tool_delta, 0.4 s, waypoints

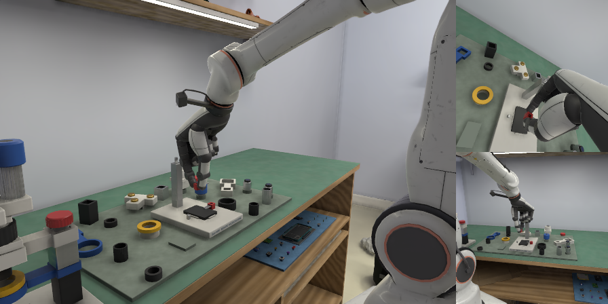R -74 236 763, 6 100 -2, -60 6 80, 2, tips 20 50 176, 24 83 178, 9 64 89, -15 61 79, -31 59 72. Base. Camera 359, 0 21 98, 100 -1 0

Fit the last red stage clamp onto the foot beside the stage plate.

R523502522500501467498t503513496i502488496m500500500r500500500l501500500
